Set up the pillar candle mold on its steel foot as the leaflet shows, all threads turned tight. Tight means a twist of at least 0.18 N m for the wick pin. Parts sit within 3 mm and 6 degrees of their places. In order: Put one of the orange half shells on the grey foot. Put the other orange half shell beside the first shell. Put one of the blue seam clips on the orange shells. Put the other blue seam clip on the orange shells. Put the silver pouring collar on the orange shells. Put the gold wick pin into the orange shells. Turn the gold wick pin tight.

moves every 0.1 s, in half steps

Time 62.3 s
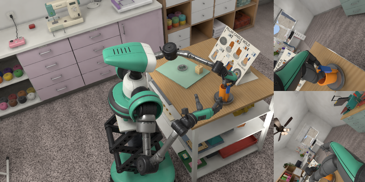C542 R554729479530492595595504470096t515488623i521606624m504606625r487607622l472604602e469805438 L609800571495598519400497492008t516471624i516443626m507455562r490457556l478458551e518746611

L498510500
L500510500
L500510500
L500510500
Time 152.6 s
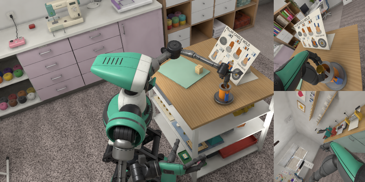C542 R520715397567492574574504433096t515488623i521606624m504606625r487607622l472604602e436795396 L608803584501600499468499405034t515478624i524428626m507429625r490460566l479461560e525737600

L498500500501414504500e552502426
L498502498500430502500
L498498498500452502500
L498498500500470502500
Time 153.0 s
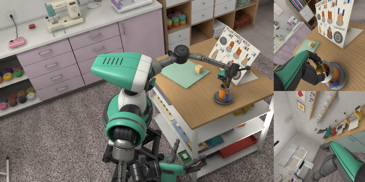C542 R520715397567492574574504433096t515488623i521606624m504606625r487607622l472604602e436795396 L608803583500600499520499402034t515478624i524428626m507429625r490460566l479461560e534738588

L498500500500486502500
L500500500500496500500
hold
hold
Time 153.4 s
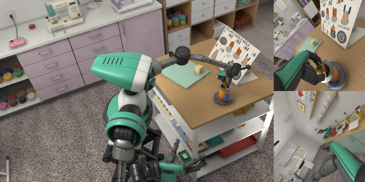C542 R520715397567492574574504433096t515488623i521606624m504606625r487607622l472604602e436795396 L608803584500600499526499403034t515478624i524428626m507429625r490460566l479461560e535739586

L498498500500502500500t500497500i500504500m500502500
L498498500500506500500t500495500i500506500m500504500
L500500500500512500500t500495500i500506500m500504500
L500500500500520500500t499500500i500506500m500504500
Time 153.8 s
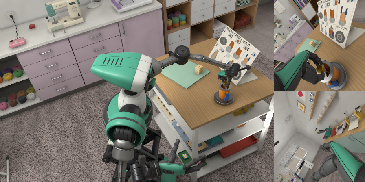C542 R520715397567492574574504433096t515488623i521606624m504606625r487607622l472604602e436795396 L608803583500600499519499402026t515475625i524434626m506433625r490460566l479461560e534739587

L498500500500534500500t500501500i500506500m500504501
L498500500500550500500i500506500m500505500
L500500500500570500500t500495499i499503499m500501499e463484554
L500498500500584500500t501487497i499504498m500502498r500499498l500500498
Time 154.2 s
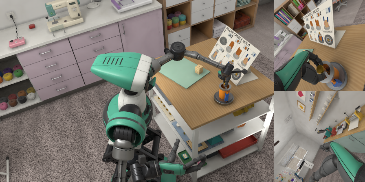C542 R520714397567492574574504433096t515488623i521606624m504606625r487607622l472604602e436795396 L608803584500600500476500403025t516476625i524437626m506435625r490460566l479461560e529737596

L500498498500590500500t501481495i498507497m500504497r500500497
L500500500500592500500t501481495m499506498l501500497
L498498500498594500500t500482495i498509497r500500497l501499497e438502560
L498498500498594500500m500507498r500500497
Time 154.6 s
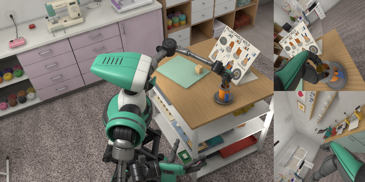C542 R520714397567492574574504433096t515488623i521606624m504606625r487607622l472604602e436795396 L608803583499600500419499442022t516473624i524436626m506435625r490460562l479460556e516736609

L498498500498592500500i499510497r500500497l501500498
L498500500498592498500r500500497l500500498
L498500500498588498500
L498498500498584500500r500499497l500500498
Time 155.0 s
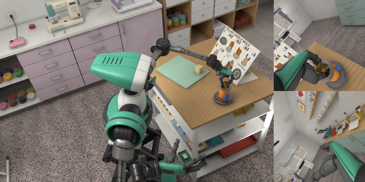C542 R520715397567492574574504433096t515488623i521606624m504606625r487607622l472604602e436795396 L607803583500600500400500505022t515473624i524437626m507435625r490460559l479460554e507739617

L498498500498580500500
L498500500498578500500t500484496r500499498l500499498
L498498500498578500500
L498498500498580500500
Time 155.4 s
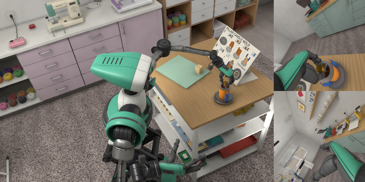C542 R520715397567492574574504433096t515488623i521606624m504606625r487607622l472604602e436795396 L607803583500600500420500560022t515473624i524437625m507434625r490459557l479459552e508741616

L498500500500584500500t501484495r499499499l500499499e546504469
L498500500500590500500
L498498500500590500500
L500500500498576500500t502484495r500498499
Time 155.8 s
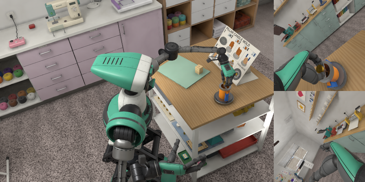C542 R520715397567492574574504433096t515488623i521606624m504606625r487607622l472604602e436795396 L607803583501600500472500596022t514473624i524437625m507435625r490458556l478458551e520743607

L500500500500558502500
L498498498502540502500
L498498498502524500500
L500498500500510500500
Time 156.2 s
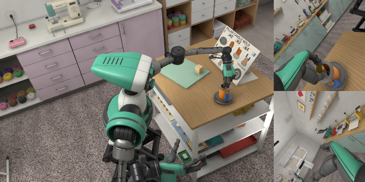C542 R520715397567492574574504433096t515488623i521606624m504606625r487607622l472604602e436795396 L607803583501600499498501600022t515474624i524438625m507435625r490457556l478458551e529745597

hold
hold
hold
L500498498502502500500t501487497i499505498m500505498
Lt500496500i500502500m500501500
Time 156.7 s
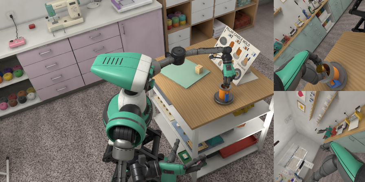C542 R520715397567492574574504433096t515488623i521606624m504606625r487607622l472604602e436795396 L607803583501600500499500600022t515474624i524438625m507435625r490457556l478458551e529745595

L500498498500486500500t500501500i500499500m500499500
L500498498500464500500t500501500i500499500m500498500e465486548
L500500502500436500500t500501499i500497500m500497500
L498500502500414500500t501501500i500497500m500497500
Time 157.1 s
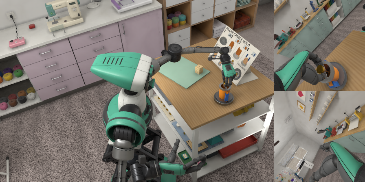C542 R520714397567492574574504433096t515488623i521606624m504606625r487607622l472604602e436795396 L607803583500600501473499596027t514477624i524436625m507433625r490457556l478458551e522743604

L498500502500406498500t501503500i500496500m500496500
L500498500500406498500t500502500i500496500r500501501l500500501
L502498500500412498500t500501500i500495500r500502504l500501504e449484536
L502498500500420498500t500499500i499496500m500499500r500501503l500501503
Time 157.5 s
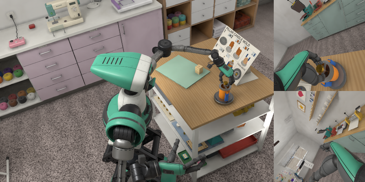C542 R519715397567492574574504433096t515488623i521606624m504606625r487607622l472604602e436795396 L607803583500600501418499557033t515479624i525431625m507430625r490458557l478459552e509740616

L502498500500422498500r500502506l501502505
L502498500500422498500r500501505l500500503
L500500502500422498500m500499500r500500504l500500503
L500500502500414500500r500500502l500500502
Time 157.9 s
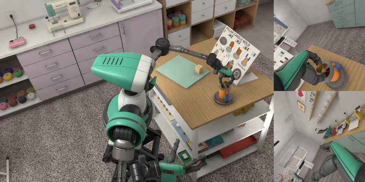C542 R520714397567492574574504433096t515488623i521606624m504606625r487607622l472604602e436795395 L607803583500600499400500503034t515478624i524429625m507429625r490459563l478460557e506739617

L502500502500406502500r500500502
L504500501502402500500
L502500502502402500500r500500502l501500501
L500500502502402502500
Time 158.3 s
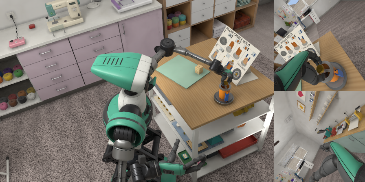C542 R520715397567492574574504433096t515488623i521606624m504606625r487607622l472604602e436795395 L608803583501600499422500437034t515478624i523429625m507428625r490459565l478460558e515737611

L500500502502402502500
L500500502500402502500l500501501e566494428
L498500500500402502500
L498500498501414504500e552500426
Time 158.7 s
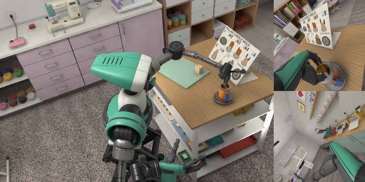C542 R520714397567492574574504433096t515488623i521606624m504606625r487607622l472604602e436795396 L608802584502600499484499401034t515478624i523429625m507428625r490459566l479461560e528737597

L496502499501428504500
L498500500500448502500
L498500500500468502500
L498500500500484502500
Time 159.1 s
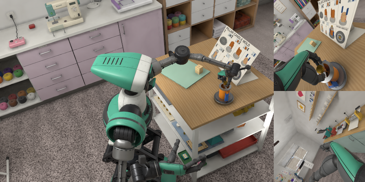C542 R520715397567492574574504433096t515488623i521606624m504606625r487607622l472604602e436795396 L608803584500600499524499403034t515478624i524429625m507428625r490459566l479461560e535739587

hold
hold
L500500500500504500500t500498500i500502500m500502500
L502500500500508498500t500495500i500505500m500504500
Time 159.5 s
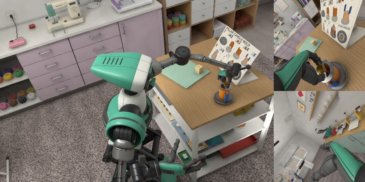C542 R520715397567492574574504433096t515488623i521606624m504606625r487607622l472604602e436795396 L607803583500600499526499403034t515478624i523429625m507429625r490459566l479461560e535739586

L500498502500512498500i500505500m500504500
L500498500500518500500t500496500i500505500m500504500
L500500500500534500500t500501500i500505500m500504500
L500500500500550500500i500505500m500504500
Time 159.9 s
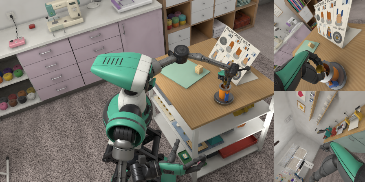C542 R520715397567492574574504433096t515488623i521606624m504606625r487607622l472604602e436795396 L608803583500600499510499401026t516475625i524435626m507433625r490459566l479461560e533738590

L498500502500560500500i500506500m500499500e467484549
L500500500500566500500t500493499i500503499m500502499
L500500498500570500500t501481495i499507497m499507497r500500497l500499498
L500500498500572500500t502471490i498511495m499512495l501500497
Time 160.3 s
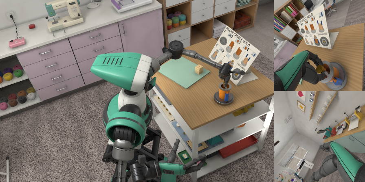C542 R520715397567492574574504433096t515488623i521606624m504606625r487607622l472604602e436795396 L608803583500600499462499408023t516474624i524437625m506435625r490459566l478461559e525736601

L498498500500570500500t502468488i498515494m499514494r500500497l501499497
L498498502500568500500t502470489r500500497l501499497e452498545
L500498502498564498500t501471489i497515495r500500497
L500498502498556498500r500500497l500500498
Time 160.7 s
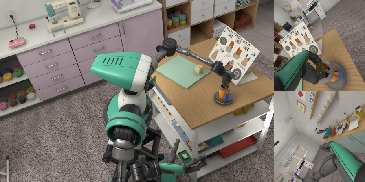C542 R520714397567492574574504433096t515488623i521606624m504606625r487607622l472604602e436795396 L608803583500600499421500438021t517473624i525438625m506435624r490459562l479460555e515736610

L498498502500540500500r500500497l500500498
L501498504500524500500
L501498504r500499497l500499498
L499498504500502498500
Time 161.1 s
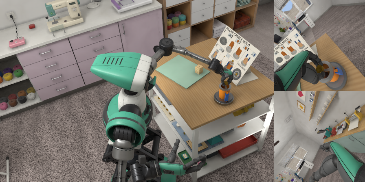C542 R520715397567492574574504433096t515488623i521606624m504606625r487607622l472604602e436795396 L608803583500600499410500456021t517472624i523438625m505435624r490459559l479460553e512737613

L501498504500500500500
Lt500471489r499499498l500499498
hold
L499498504500502500500
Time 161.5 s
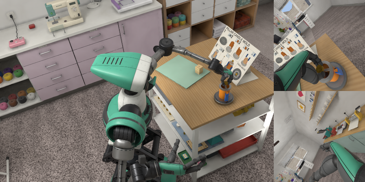C542 R520715397567492574574504433096t515488623i521606624m504606625r487607622l472604602e436795396 L608803583500600499410500457021t517472624i523438625m505435624r490458556l478458551e512737613

L499498504500526500500
L499498504500552500500
L499498504500562500500
L499498504498564500500
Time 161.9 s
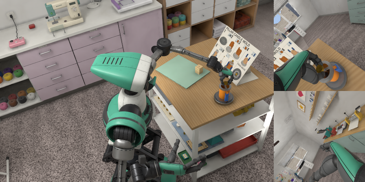C542 R520715397567492574574504433096t515488623i521606624m504606625r487607622l472604602e436795396 L608803583500600500401500488021t517472624i523438625m505435624r490458556l478458551e507739616

L498498502498566500500t499471489r500499500
L500498502500566500500
L500498502500566500500
L501498504498566500500
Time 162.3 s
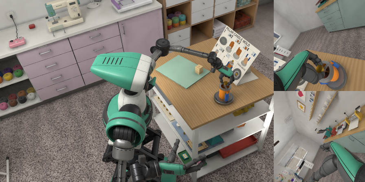C542 R520715397567492574574504433096t515488623i521606624m504606625r487607622l472604602e436795396 L607803583500600500407500537021t516472624i523438625m505435624r490457556l478458551e506740617

L501500504498566500500e520502487
L501500504500564500500
L503498504500560500500
L502498502498556500500
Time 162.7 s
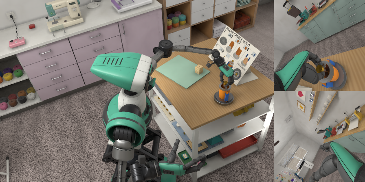C542 R520715397567492574574504433096t515488623i521606624m504606625r487607622l472604602e436795396 L607803583500600500434500575021t516472624i523438625m505435624r490457556l478458551e512741613

L502498502498540500500t498471489
L502498502498524500500
L502498500500512500500
hold
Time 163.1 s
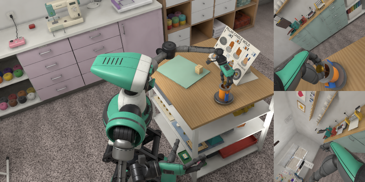C542 R520715397567492574574504433096t515488623i521606624m504606625r487607622l472604602e436795396 L607803583501600500452501588021t516472624i523438625m505435624r490457556l478458551e516743610

hold
L504498501500524502500
L503498504500546502500
L504498501500554500500e555504445
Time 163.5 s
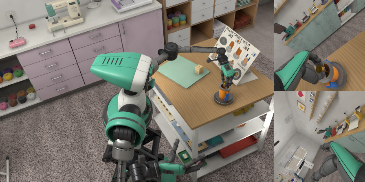C542 R519714397567492574574504433096t515488623i521606624m504606625r487607622l472604602e436795396 L607803583500600500468500595021t515472624i523438625m505435625r490457556l478458551e520744606

L504498501500554500500
L504498501500542500500
L504498501500526500500
hold
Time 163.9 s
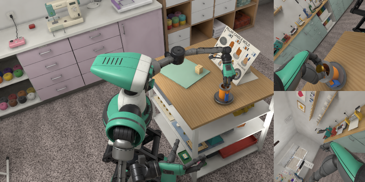C542 R519715397567492574574504433096t515488623i521606624m504606625r487607622l472604602e436795396 L607803583501600500498500600021t515472624i523437625m505435625r490457556l478458551e529745595

hold
hold
L500500502500500500500
hold
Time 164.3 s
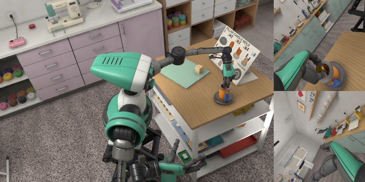C542 R519715397567492574574504433096t515488623i521606624m504606625r487607622l472604602e436795396 L606803583501600500500500600021t515472624i523438625m505435625r490457556l478458551e530745595

L502500500
hold
L500500500
hold
hold
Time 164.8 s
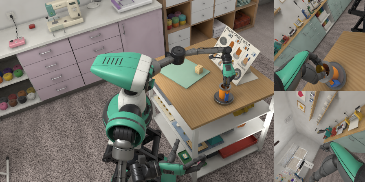C542 R520715397567492574574504433096t515488623i521606624m504606625r487607622l472604602e436795396 L606803583501600500499500600021t514472624i523438625m505435625r490457556l478458551e529745596

hold
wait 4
L502498502500502500500t500477492i498512495m500512495
L504498501t500491498i499505499m500505499
L504498499500486500500t500501500i500499500m500499500
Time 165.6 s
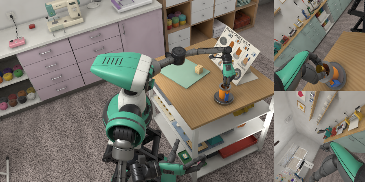C542 R519715397567492574574504433096t515488623i521606624m504606625r487607622l472604602e436795396 L607803583500600500500500600022t515472624i524437625m505434625r490457556l478458551e530745595

L504498499500464500500t499501500i500499500
L504500501500436500500t499501500i500498500m500498500
L502500502500414500500t500501500i500498500m500498500
L498498500500406498500t500504500i499495500m500495500r500500501l500500501e424478572
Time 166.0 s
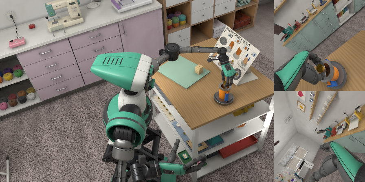C542 R520715397567492574574504433096t515488623i521606624m504606625r487607622l472604602e436795396 L607803584499600501457499590027t514475624i524433626m505432625r490457556l478458551e518743608

L498498498500406498500i499494499r500502504l500502504
L498498498498412498500t500503500m501498500r500501503l500501503
L500500498500418498500i500498500r500502506l501502505
L502498498500424498500t501500500r500501505l501500503
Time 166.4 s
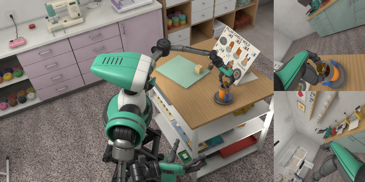C542 R520715397567492574574504433096t515488623i521606624m504606625r487607622l472604602e436795396 L607803583500600500411500545035t514478624i523428625m506429625r490459560l478460554e507740617

L502498500500430498500r500500504l500500503
L502500502500442500500r500500502l500500502
L502500500500460500500r500500502
L500500500500476500500
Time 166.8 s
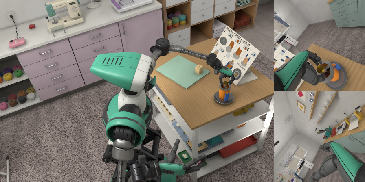C542 R520715397567492574574504433096t515488623i521606624m504606625r487607622l472604602e436795396 L608803583500600499400500504035t515478624i523428625m506429625r490459564l478460558e506739617

Lr500500502l501500501
hold
hold
L500498500t500495500i501505500m500504500l500501501
L500498498
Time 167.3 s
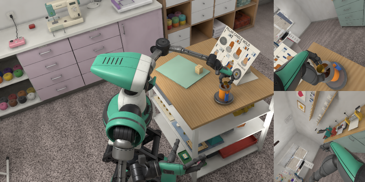C542 R520715397567492574574504433096t515488623i521606624m504606625r487607622l472604602e436795396 L608803583500600499400500500033t515477624i523429626m506430625r490460566l479460559e506739617

Li500505500m500504500
Lt500501500i500506500m500504500
L502500500502498500500i500506500m500504500
Li500506500m500499500
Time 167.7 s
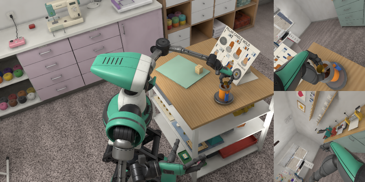C542 R520715397567492574574504433096t515488623i521606624m504606625r487607622l472604602e436795396 L608802583500600500400500500026t515476624i524436626m506434625r490460566l478461559e506739617

Lt501486497i499504498m500504498r500500499l500500499
L498500500t503473492i498509496m499510496r500500497l501500497
Lt503472491i498510496m499511496
Lt502476493i498510497m500509497r500500497l501499497
